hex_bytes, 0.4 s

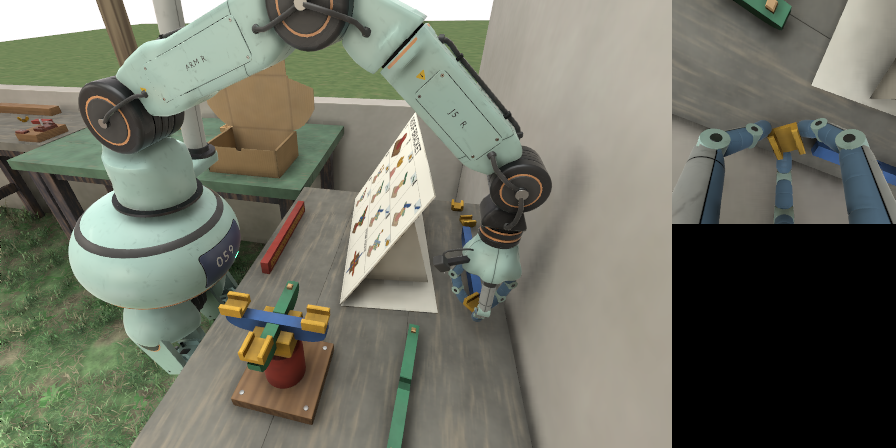R 243 472 414, 0 100 -1, 31 1 95, 34, tips 0 -24 147, 21 12 146, -22 13 146. Base. Camera 527, -1 57 82, 100 3 0

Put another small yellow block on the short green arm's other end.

9356D95AE800800800DDF800800800800800800800800800800800800
